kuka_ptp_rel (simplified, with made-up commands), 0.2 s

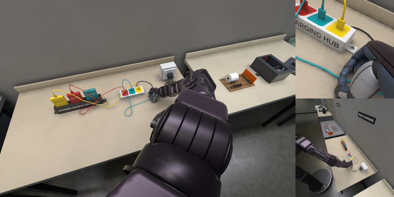R joints 1 66 -53 50 29 16 91, 331 -547 0, 24 30 -92, 79 -62 0, 0, tips 15 29 90, 16 39 91, 6 37 54, -8 34 49, -18 34 44. Torso joints 804. Base. Head -61 53. Camera 85 -69 718, 29 -53 -80, -88 -48 0

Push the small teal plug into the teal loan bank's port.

PTP_REL {A1 -3.13, A2 -0.28, A3 5.67, A4 5.92, A5 1.17, A6 -4.52, A7 -5.36}
SET_middle({middle_x 0.0, middle_y -0.7, middle_z 1.6})
SET_little({little_x -0.1, little_y 1.2, little_z 0.0})
